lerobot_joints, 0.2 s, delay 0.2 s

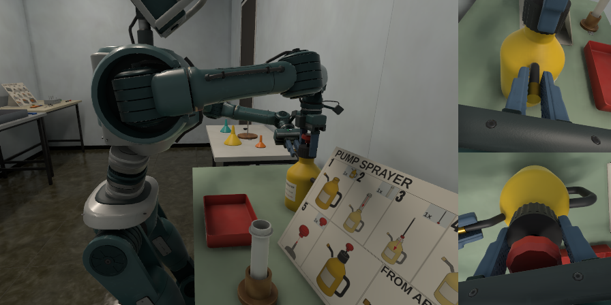R joints 98 -3 -101 62 -77 83 -121, 509 63 204, 0 0 -100, 7 -100 0, 57. L joints 57 49 -66 78 135 -66 94, 510 156 165, -2 -91 -42, -100 2 -1, 16. Torso joints 426. Base. Camera 132 -750 448, 14 95 -29, 99 -14 1
{"right_j1.pos": 98.2, "right_j2.pos": -2.6, "right_j3.pos": -101.4, "right_j4.pos": 61.9, "right_j5.pos": -77.1, "right_j6.pos": 83.5, "right_j7.pos": -121.2, "right_grip.pos": 52, "left_j1.pos": 57.1, "left_j2.pos": 49.2, "left_j3.pos": -65.5, "left_j4.pos": 77.5, "left_j5.pos": 135.2, "left_j6.pos": -66.2, "left_j7.pos": 94.3, "left_grip.pos": 14, "t1.pos": 425.8, "forward.pos": 0.0, "left.pos": 0.0, "turn_left.pos": 0.0}

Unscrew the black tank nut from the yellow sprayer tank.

{"right_j1.pos": 97.2, "right_j2.pos": -2.4, "right_j3.pos": -99.0, "right_j4.pos": 61.8, "right_j5.pos": -79.3, "right_j6.pos": 85.3, "right_j7.pos": -160.8, "right_grip.pos": 42, "left_j1.pos": 57.1, "left_j2.pos": 49.2, "left_j3.pos": -65.5, "left_j4.pos": 77.3, "left_j5.pos": 135.3, "left_j6.pos": -66.4, "left_j7.pos": 94.2, "left_grip.pos": 7, "t1.pos": 425.8, "forward.pos": -0.2, "left.pos": 0.0, "turn_left.pos": 0.0}
